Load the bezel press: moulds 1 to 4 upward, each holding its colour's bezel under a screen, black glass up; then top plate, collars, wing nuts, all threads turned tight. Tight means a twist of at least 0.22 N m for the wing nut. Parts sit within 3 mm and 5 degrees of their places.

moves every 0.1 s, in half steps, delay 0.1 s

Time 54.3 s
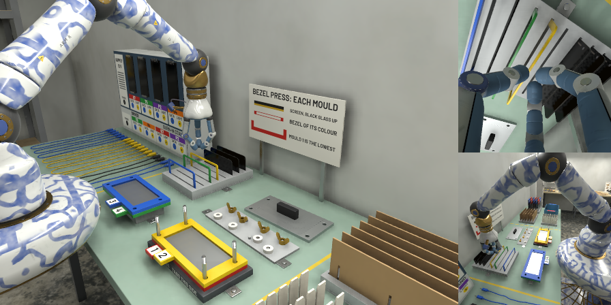C520 R475589505500600500577500563008t500484645i509505644m491505644e427487452

R501504498t500502500i503502501m497501501
R505524496t500503499i497498499m503498499
R506544492t500506497i493496496m507496496
R506542494t500499501i504502502m496502502
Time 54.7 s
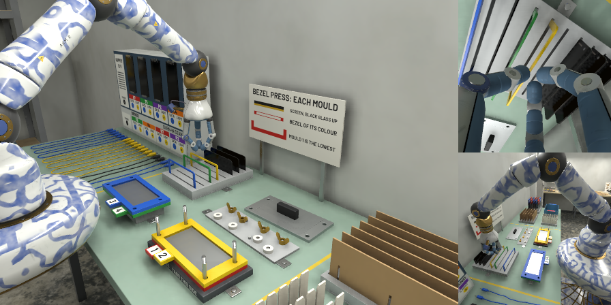C520 R475591505500600500577500563009t500485645i510506645m490506645e427487453

R502526496
Rm493505504
Rt500498501i508506504m492506504
Ri510506505m490506505
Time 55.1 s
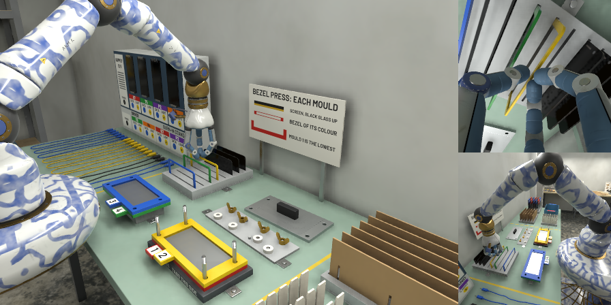C520 R476596504501600501577499563005t500485646i507504643m493504643e429489453

R498512499i511507506m489507506
Rt500502500i507504505m493504505
Rt500504500i497498501m502498501
Rt500504500i494496499m506496499
